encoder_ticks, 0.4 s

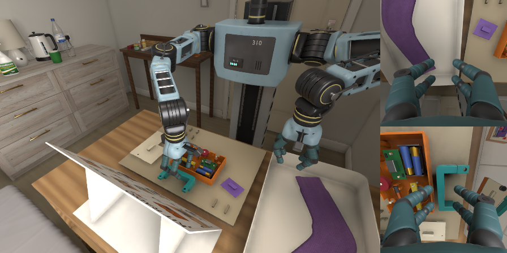R joints 89 7 -102 54 -84 80 -132, 572 -42 71, -1 -1 -100, 100 -2 -1, 38, tips 19 -27 131, 19 27 131, -19 26 131, -19 -27 131. L joints 122 59 -124 111 104 -80 135, 441 264 155, -3 0 -100, 0 -100 0, 32, tips 19 24 131, 19 -24 131, -19 -24 131, -19 24 131. Torso joints 630. Base. Camera 914 242 563, -67 -45 -59, -53 85 -4
3058,2124,886,2661,1094,2955,543,38,19,-27,131,19,27,131,-19,26,131,-19,-27,131,3431,2715,637,3306,3232,1137,3589,32,19,24,131,19,-24,131,-19,-24,131,-19,24,131,630,0,0,2048

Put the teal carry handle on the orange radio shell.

3052,2124,885,2660,1089,2943,532,29,19,-22,131,19,22,131,-19,22,131,-19,-22,131,3431,2715,637,3305,3232,1137,3589,33,19,24,131,19,-25,131,-19,-25,131,-19,25,131,630,0,0,2048
